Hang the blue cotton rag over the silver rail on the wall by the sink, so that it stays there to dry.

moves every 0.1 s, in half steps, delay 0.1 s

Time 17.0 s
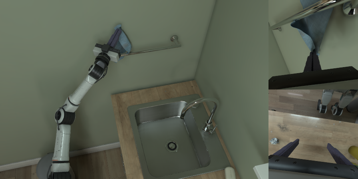C554 R548834256500600500479500598128e495779204 L482729512538491592408501538002e411787420

L514584504472498512500
L512576504474498511500e505494496
L510558503480498509500
L506536500487498505500
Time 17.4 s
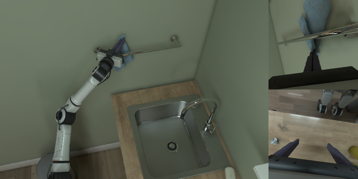C554 R548834256500600500479500598128e495779204 L484745513536511593407500536002e412787420

L504518499
L500504500498500501500
hold
hold
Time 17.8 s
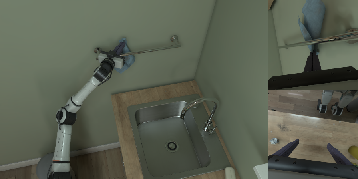C554 R548834256500600500479500598128e495779204 L485747513536514592407500536002e413787420

hold
hold
L500500500
hold
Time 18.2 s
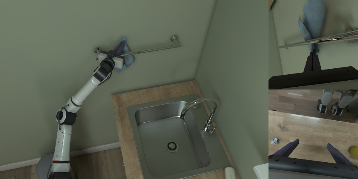C554 R548834256500600500479500598128e495779204 L485747513536514592407500536002e413787420

hold
hold
hold
hold
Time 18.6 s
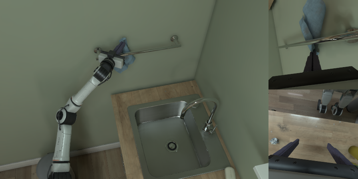C554 R548834256500600500479500598128e495779204 L485747513536514592407500536002e413787420

hold
hold
hold
hold
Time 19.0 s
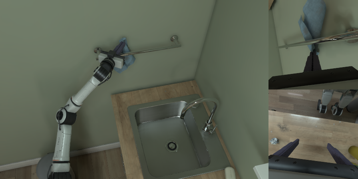C554 R548834256500600500479500598128e495779204 L485747513536514592407500536002e413787420

hold
hold
hold
hold
